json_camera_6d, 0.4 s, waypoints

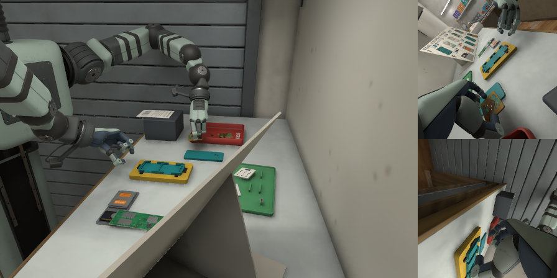R -206 51 696, 75 64 16, 14 -39 91, 28, tips 13 11 90, 13 67 92, 5 37 62, -8 34 55. L -40 -4 829, 0 92 40, -3 -40 92, 24, tips 14 -14 91, 14 -63 92, 5 -38 53, -9 -36 47. Base. Camera 376, 1 -91 -41
{"right": {"position": [-0.206, 0.051, 0.696], "rotation": [-0.641, 0.663, 0.388, 0.141, -0.395, 0.908], "gripper": 0.028, "thumb": [0.013, 0.011, 0.090], "index": [0.013, 0.067, 0.092], "middle": [0.005, 0.037, 0.062], "ring": [-0.008, 0.034, 0.055]}, "left": {"position": [-0.040, -0.004, 0.829], "rotation": [-1.000, 0.010, -0.024, -0.026, -0.400, 0.916], "gripper": 0.024, "thumb": [0.014, -0.014, 0.091], "index": [0.014, -0.063, 0.092], "middle": [0.005, -0.038, 0.053], "ring": [-0.009, -0.036, 0.047]}, "base": [0.000, 0.000, 0.000]}

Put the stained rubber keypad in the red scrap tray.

{"right": {"position": [-0.206, 0.051, 0.696], "rotation": [-0.649, 0.657, 0.384, 0.140, -0.392, 0.909], "gripper": 0.029, "thumb": [0.013, 0.011, 0.091], "index": [0.013, 0.068, 0.092], "middle": [0.005, 0.036, 0.062], "ring": [-0.008, 0.034, 0.055]}, "left": {"position": [-0.025, -0.034, 0.908], "rotation": [-0.993, 0.049, -0.111, -0.121, -0.403, 0.907], "gripper": 0.008, "thumb": [0.013, -0.022, 0.090], "index": [0.015, -0.057, 0.090], "middle": [0.005, -0.038, 0.053], "ring": [-0.009, -0.035, 0.047]}, "base": [0.000, 0.000, 0.000]}
